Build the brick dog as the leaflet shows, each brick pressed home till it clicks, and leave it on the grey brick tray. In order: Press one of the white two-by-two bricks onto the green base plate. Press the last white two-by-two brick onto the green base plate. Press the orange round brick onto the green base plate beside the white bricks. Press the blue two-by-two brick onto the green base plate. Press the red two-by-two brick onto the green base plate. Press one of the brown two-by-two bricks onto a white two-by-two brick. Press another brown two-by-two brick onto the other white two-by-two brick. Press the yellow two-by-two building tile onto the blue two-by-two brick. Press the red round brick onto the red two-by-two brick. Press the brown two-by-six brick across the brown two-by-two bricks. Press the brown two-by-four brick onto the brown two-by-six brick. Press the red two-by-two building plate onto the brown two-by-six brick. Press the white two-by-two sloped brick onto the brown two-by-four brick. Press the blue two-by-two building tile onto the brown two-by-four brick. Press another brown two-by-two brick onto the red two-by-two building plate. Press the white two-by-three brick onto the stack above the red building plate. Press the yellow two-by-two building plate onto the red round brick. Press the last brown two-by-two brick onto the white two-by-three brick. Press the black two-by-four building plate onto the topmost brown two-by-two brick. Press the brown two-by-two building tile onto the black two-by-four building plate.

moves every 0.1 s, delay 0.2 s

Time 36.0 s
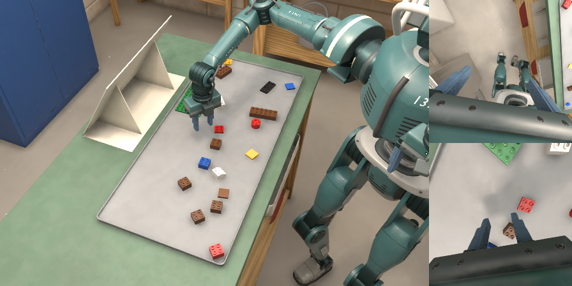C547 R492758500500600501585499553042e540679554 L600674374500600501444499583110e670622346

R501501471499481500500
R501501471500481500500e486505484
R502501471500482500500
R502501471500482500500
R502503472500482500500
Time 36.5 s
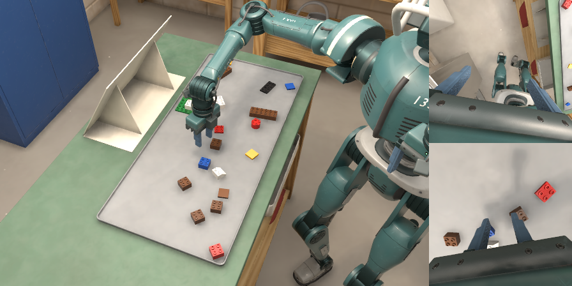C547 R493758485500600500562500579042e533683546 L600674374500600501444499583110e670622346

R501505472500483500500
R501507478500486500500
R501508484500490500500
R500506492
hold
